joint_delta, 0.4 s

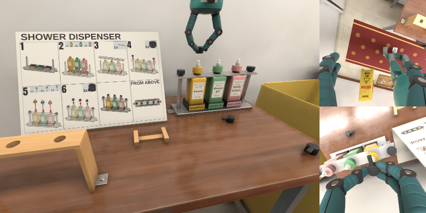R joints 89 64 -67 61 -87 95 137, 575 -382 225, 1 1 -100, 51 86 1, 12, tips 0 -16 144, 12 14 146, -12 14 146. L joints 65 93 -21 111 -69 115 -47, 343 380 352, 0 0 -100, 0 -100 0, 126, tips 0 75 145, 12 -74 147, -12 -74 147. Torso joints 481. Base. Head -27 27. Camera 190 -42 265, 79 -40 -45, -45 -89 0

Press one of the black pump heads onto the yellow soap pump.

R477505496534493478507488t500527486i500479490m500479490
